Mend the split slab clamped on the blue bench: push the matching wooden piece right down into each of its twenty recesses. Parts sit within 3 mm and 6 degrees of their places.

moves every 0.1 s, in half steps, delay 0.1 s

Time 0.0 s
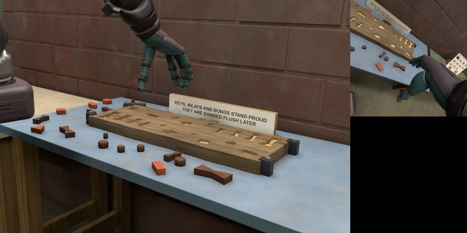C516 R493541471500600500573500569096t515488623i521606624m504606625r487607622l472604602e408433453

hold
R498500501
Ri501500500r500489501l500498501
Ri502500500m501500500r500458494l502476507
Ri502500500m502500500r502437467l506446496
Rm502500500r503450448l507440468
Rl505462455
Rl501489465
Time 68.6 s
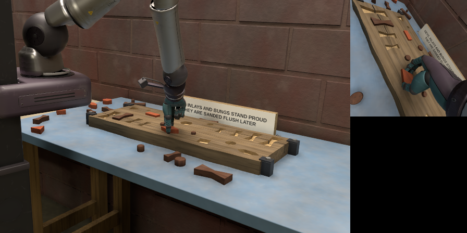C516 R498596565498600500503500600033t514521624i524569625m506569625r490543556l478541551e488470493

R498466501r500498506l501498505
R500466513t501499500r500499504l500499504
R503474527t501501500r500499503l500499503
R505488540499500498500r500499505l501499504
R507498544
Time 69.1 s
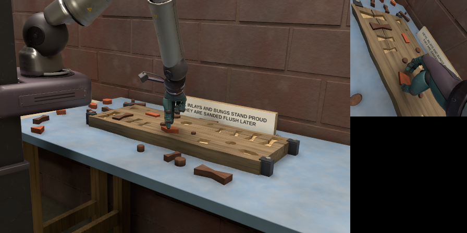C516 R499591567498600500503500600041t515519624i524574625m506574625r490541561l478539555e485465497

R502510531501498496500r500500504l501500504
R500520513l500500502
R498526501
R496528495
R497534497
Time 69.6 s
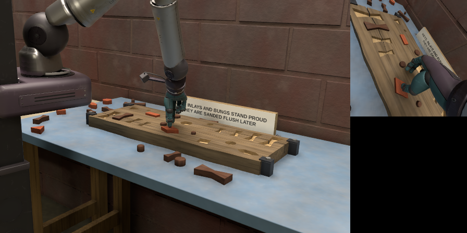C516 R499593572500600500502500600040t515519624i524574625m506574625r490540566l479539560e488468498

R497538497
hold
hold
Rt502499502
R499532496t503499502
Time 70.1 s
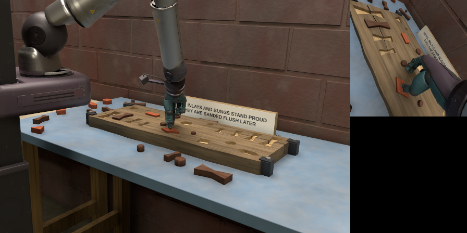C516 R499595572500600498502502600039t513520623i524574625m506574625r490540566l478539560e488468500

Rt503499503
hold
R493514492t502502501i500496500m500496500
R486484484t501503500e489490468
R469468464507494502500t502503500i500497500m500499500e476472453
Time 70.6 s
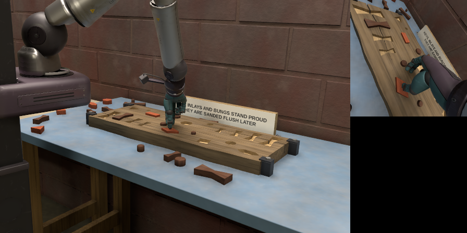C516 R499595571501600497502503600035t513522624i524572625m506572625r490540566l478539560e487467500

R448466440507490502500t503512498i499493499m500494499r500500498l500501498e469470433
R431474416504486501500t503523494i499488497m500489497r500500497l501500497e469476415
R422490402502484499500t500498500i500501500m500501500r500500501l501500500
R421498400500482500500t499490502m500504501
R421502400500482500500r500500502
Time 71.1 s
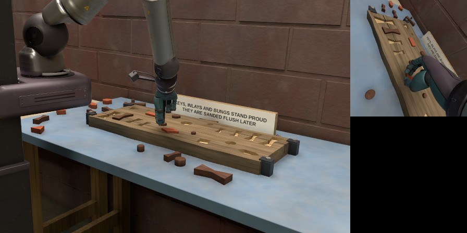C516 R488590557500600500495500600018t516533622i523566624m506567624r490540565l479539558e481463484

R430522412500484500500l500500501
R446554434500488500500
R466580461
R483586482
R494568494
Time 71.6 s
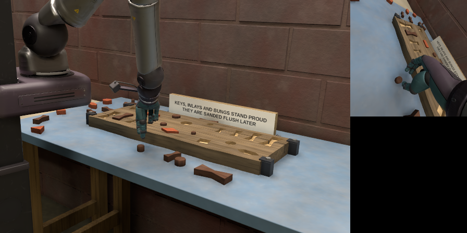C516 R476599543500600501485499599031t515524624i524570625m506570625r490540566l479539560e482474470

R497540497
R497518499
hold
hold
hold
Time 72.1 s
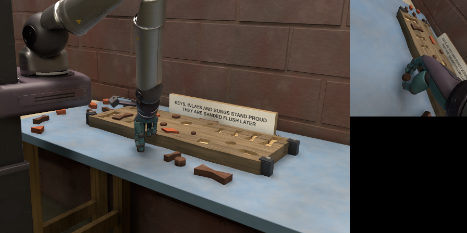C516 R476606542500600500485500599031t515524624i524570625m506570625r490540566l479539560e485480468

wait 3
Rt500511500i500489500m500489500
hold
Rt500503500i500497500m500498500
Rt501507498i499499499m500499499r500500499l500500499
Rt502517494i499494497m500495497r500500497l500500498
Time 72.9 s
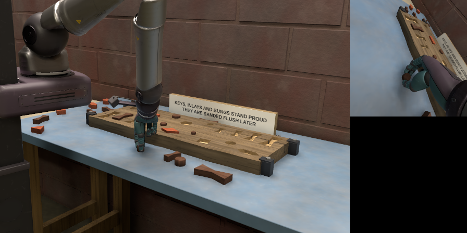C516 R476606542500600500485500599020t515529625i524564626m506564625r490540566l479539560e485480468

Rt503524491i498489496m500489495l501500497
R500484500r500500497
R500458500t502522492i498487496m500488495r500500497l501501497
R507428508r500500497
R521404518r500500497l500500498e449378572
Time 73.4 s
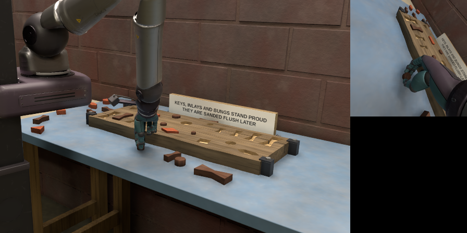C516 R476602542500600500485500599016t515532624i524563625m506564625r490540561l479539555e482474470

R541402534500506500500i498488496m499488495r500501497l500500498e449382587
R564418552500516500500e461410585
R582444567500524500500
R594470576500528500500r500501498l500501498
R602486581500528500500
